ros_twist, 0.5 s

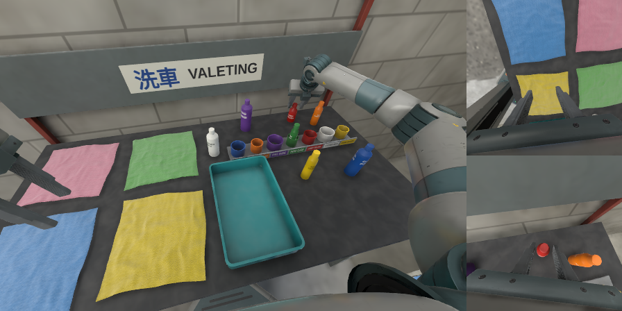R 808 -465 94, 48 -15 -86, -30 -95 0, 44. L 373 310 228, 0 -14 -99, 100 1 0, 61. Base. Head -12 48. Camera 132 -16 574, 65 -14 -74, -21 -98 0

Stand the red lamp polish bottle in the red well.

right_twist: {linear: {x: 0.000, y: 0.001, z: 0.000}, angular: {x: 0.00, y: 0.00, z: 0.00}}
right_gripper: {position: 0.039}
left_twist: {linear: {x: 0.000, y: 0.000, z: 0.000}, angular: {x: 0.00, y: 0.00, z: 0.00}}
left_gripper: {position: 0.061}
cmd_vel: {linear: {x: 0.000, y: 0.000}, angular: {z: 0.000}}
head: {pan: 0.00, tilt: 0.00}
